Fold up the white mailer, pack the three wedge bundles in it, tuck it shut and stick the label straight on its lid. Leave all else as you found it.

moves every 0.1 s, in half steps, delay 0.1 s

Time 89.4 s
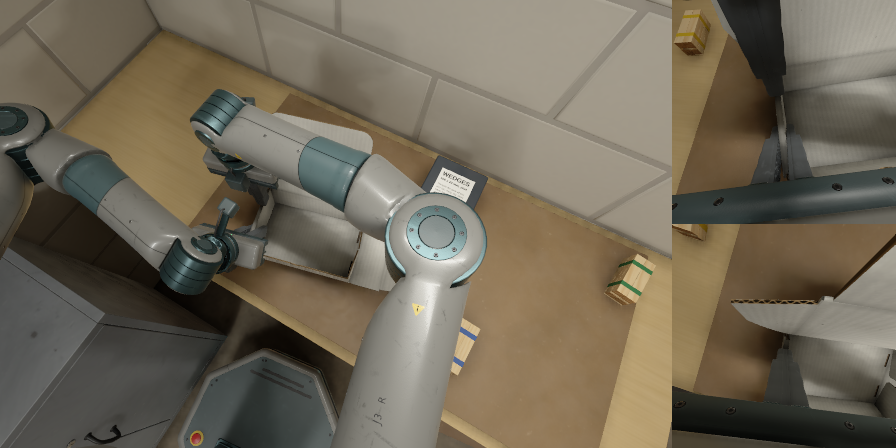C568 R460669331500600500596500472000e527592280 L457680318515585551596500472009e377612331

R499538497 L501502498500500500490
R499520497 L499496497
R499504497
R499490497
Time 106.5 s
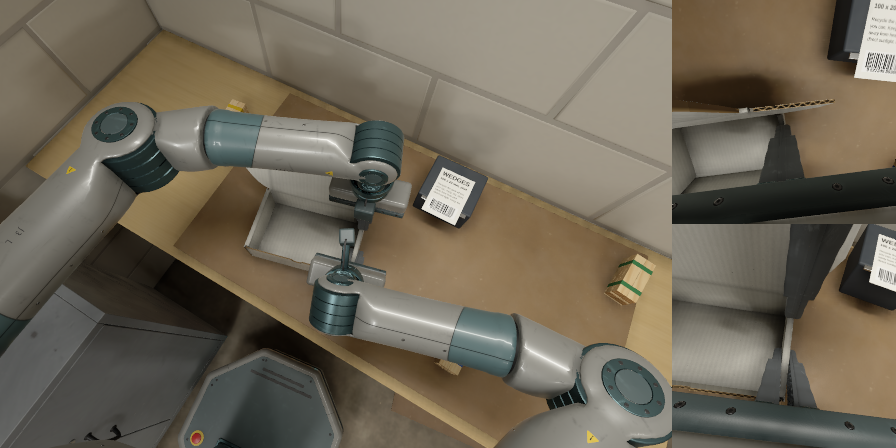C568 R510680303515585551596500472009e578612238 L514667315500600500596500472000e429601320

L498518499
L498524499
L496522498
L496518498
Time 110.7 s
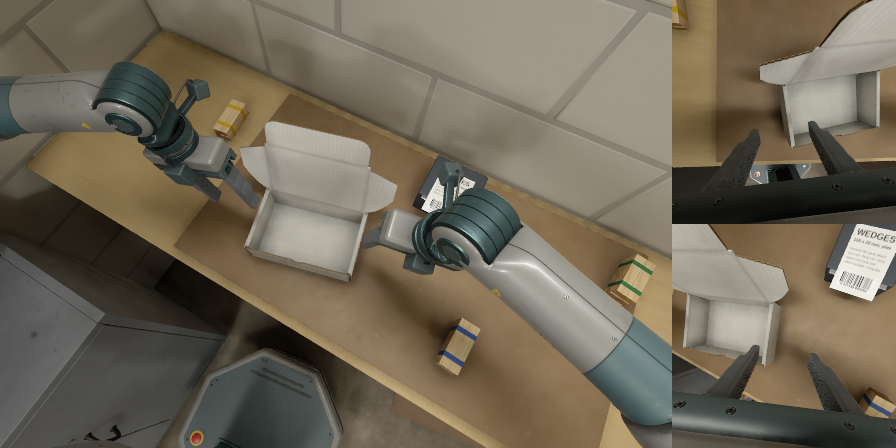C568 R523651297479596521593526473076e590593216 L451651323520598494594479473075e354600329

R567520416485516490500 L433500498494500481500
R588526388482522486500e525500409 L418498497494500477492
R603530369479524484500e526498391 L420498496494500477500e381526451
R609532363477526483500e521500387 L437498496494500481500e405520457
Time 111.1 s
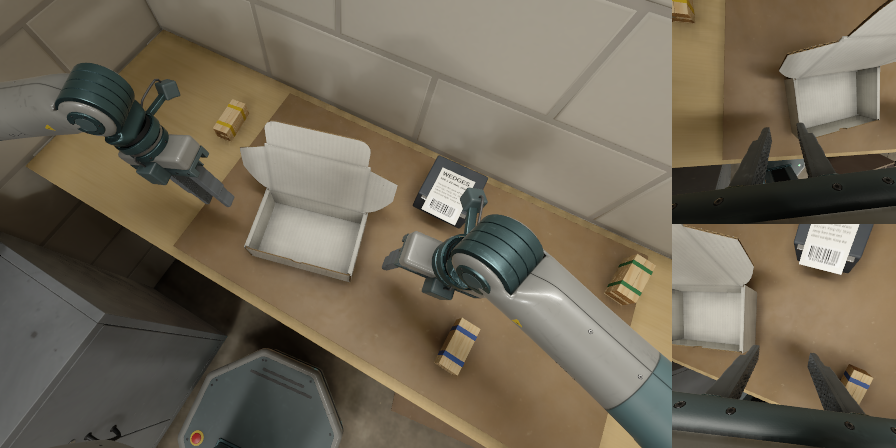C568 R534654284486598515591519463076e593593207 L441651323530595492591469474040e341603325

R609534367477524483500e516502389 L461500497
R601530377479524484500
R585526398482520486500
R563518420485514490500
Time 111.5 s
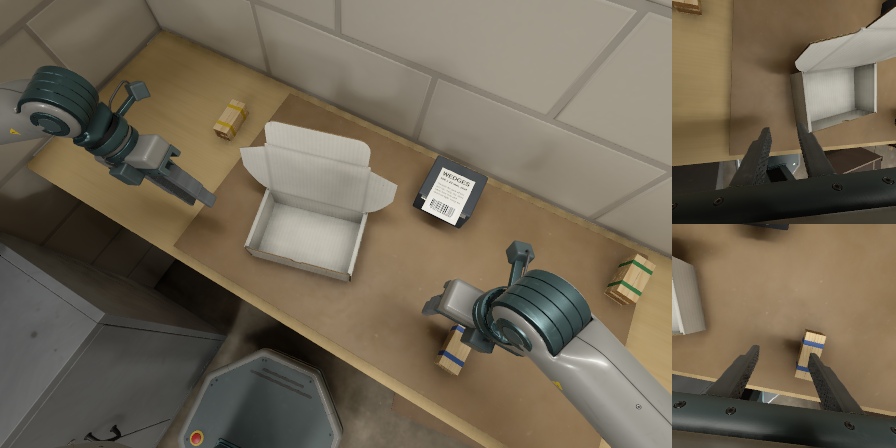C568 R552660264496600505586506450076e596593188 L435651323536593490589463474040e328606319

R538510450490508493500
L496500498
R506500489 L496500498
hold
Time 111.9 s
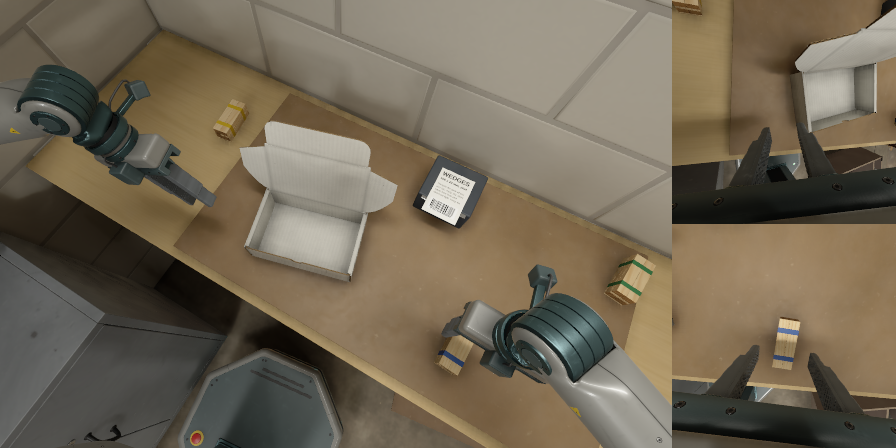C568 R558662256500600500584500445076e597594180 L435651323536593490589463474040e328606319

hold
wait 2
R498522499500502500500
R498548499
R498582499
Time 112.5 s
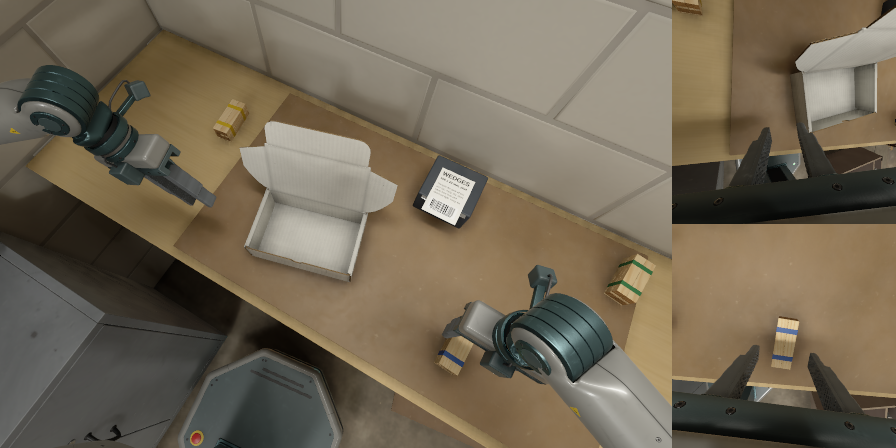C568 R558662256500600500584500445076e597594180 L435651323536593490589463474040e328606319

R500600500
R501598498
R499580497
R499548497
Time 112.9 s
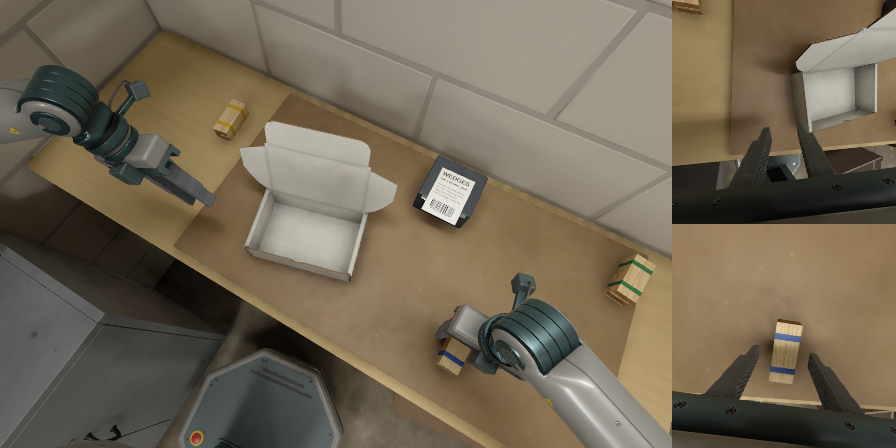C568 R559678256500600499583500445076e597601181 L435651323536593490589463474040e328606319

hold
hold
R498502499
hold
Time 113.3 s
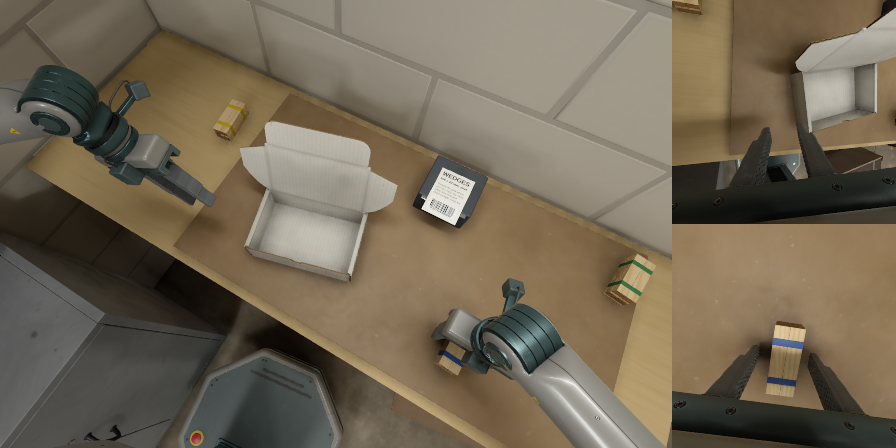C568 R558683256500600500583500445076e597602181 L435651323536593490589463474040e328606319

R498498499500500500460
R498498499500500500460
R498498499500500500460
R498498499500500500482
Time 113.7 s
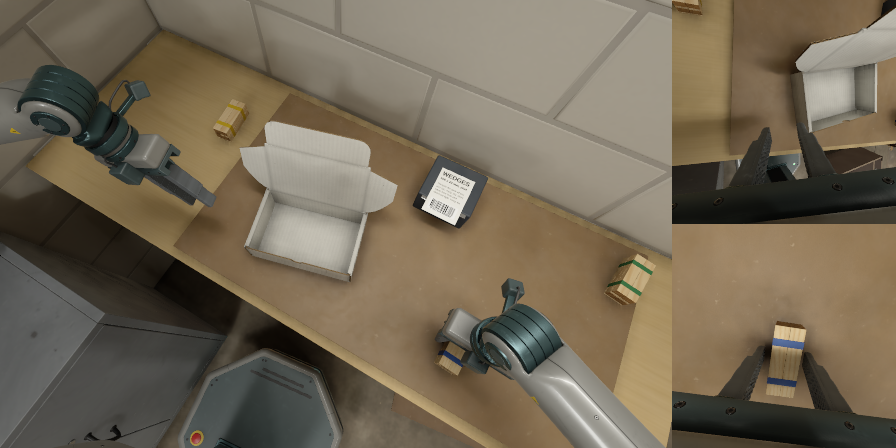C568 R558683256500600500583500445040e597602181 L435651323536593490589463474040e328606319

hold
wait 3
R498468499
R498436499
R491390504e502460505 Le502504501
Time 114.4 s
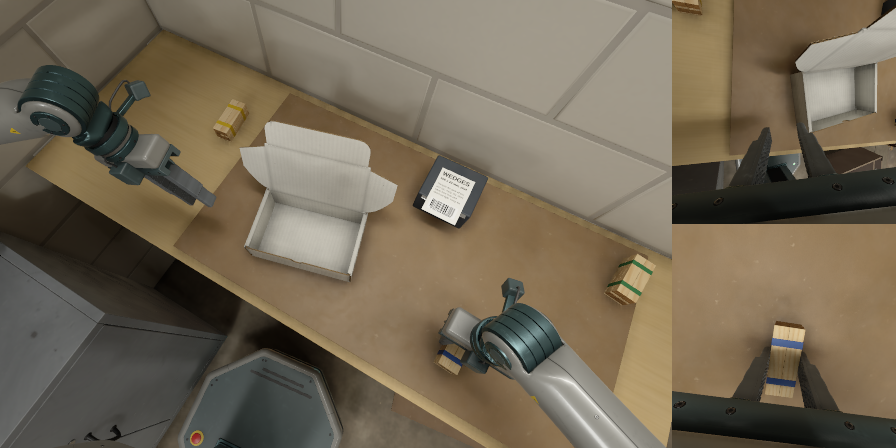C568 R558681256500600500583500445040e597601181 L435651323536593490589463474040e328606319

R475364514500498500500e499452527
R437378542500494500500e497452573
R400412569500490500500e489464628
R371454590500488500500e477476667
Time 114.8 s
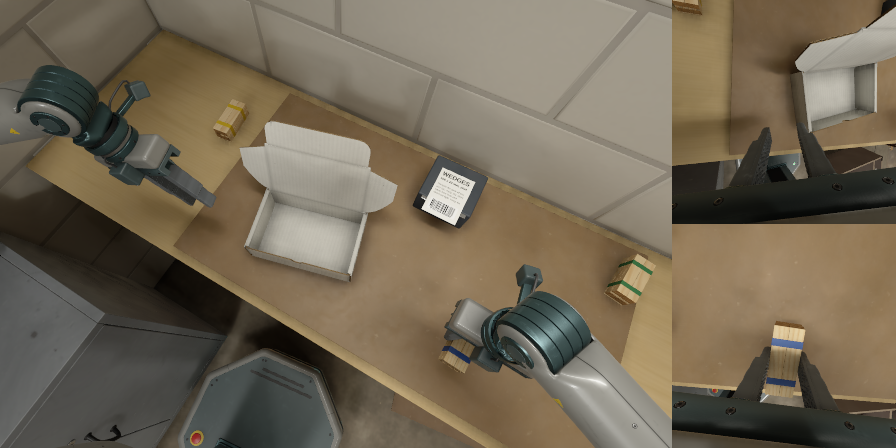C568 R555664258500600500584500445040e597595184 L435651323536593490589463474040e328606319

R356482601500486500500e464484684
R350498604500486500500e446488693
R347502605500484500500
R347502605502484501500
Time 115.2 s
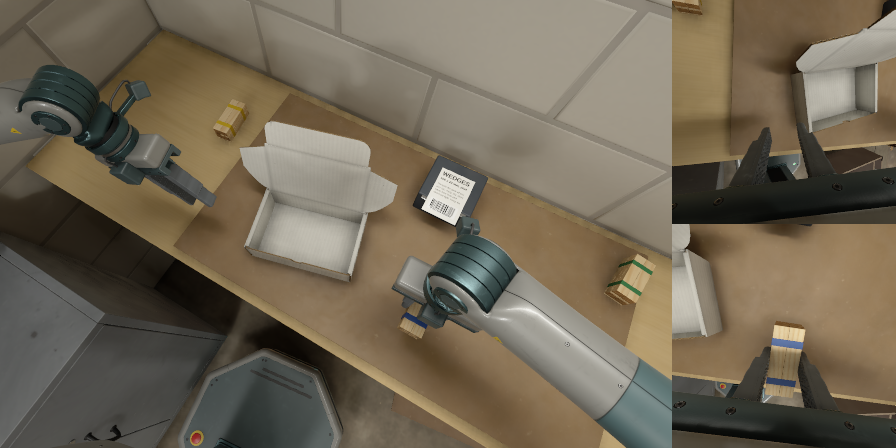C568 R534659274500600500587499451040e592592212 L435652323536593490589463474040e328606319

R347502605502484501500
R349502606502486501500e398498663
R349504606502486501500
R349504606502486501500
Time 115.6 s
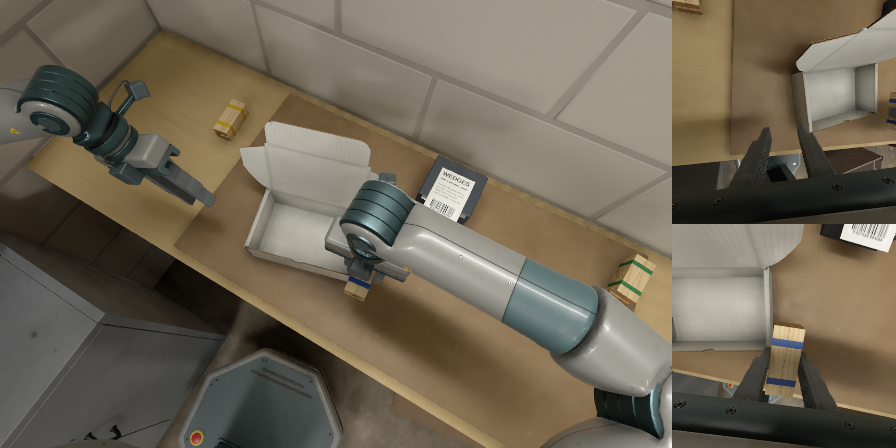C568 R507660293501600499592499460040e573591247 L435651323536593490589463474040e328606319

R350504604502484501500
R357504599502486501500
R367504593502486501500
R392502576504490502500
